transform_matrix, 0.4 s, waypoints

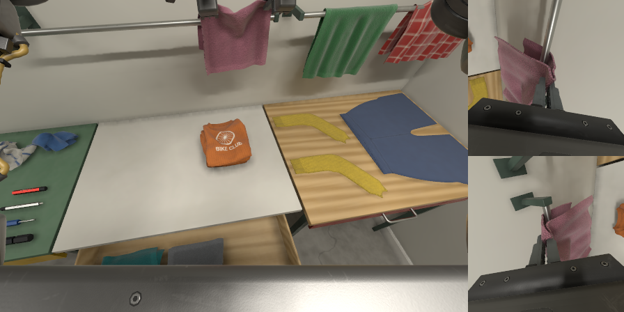R 813 -100 1374, 77 25 -58, -58 -10 -81, 6. L 783 70 1375, 81 3 -58, 58 10 81, 5. Base. Head 0 54. Camera 124 0 1553, 58 0 -81, 0 -100 0
right matrix: 0.256 -0.580 0.773 0.813 -0.964 -0.099 0.245 -0.100 -0.065 -0.809 -0.585 1.374; gripper: 0.006
left matrix: -0.079 0.577 0.813 0.783 0.995 0.098 0.027 0.070 -0.064 0.811 -0.582 1.375; gripper: 0.005
base: 0.000 0.000 0.000
head: -0.001 0.950

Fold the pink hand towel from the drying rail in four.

right matrix: 0.253 -0.616 0.746 0.755 -0.965 -0.106 0.239 -0.111 -0.068 -0.781 -0.621 1.416; gripper: 0.003
left matrix: -0.087 0.612 0.786 0.726 0.994 0.109 0.025 0.060 -0.070 0.783 -0.618 1.417; gripper: 0.000
